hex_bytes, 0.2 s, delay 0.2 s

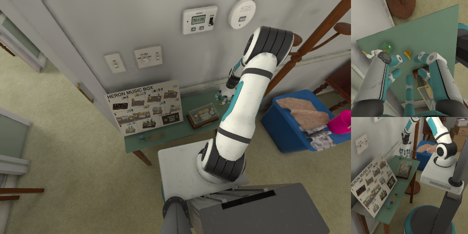R 351 821 589, -1 100 -1, -82 -1 -58, 43, tips 0 -29 147, 28 -9 147, 17 24 147, -17 23 147, -28 -9 147. Camera 915, 0 88 47, 100 0 0

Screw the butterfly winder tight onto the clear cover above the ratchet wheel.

7FE7FF864800800800BA7800800800800800800800800800800800800800800800
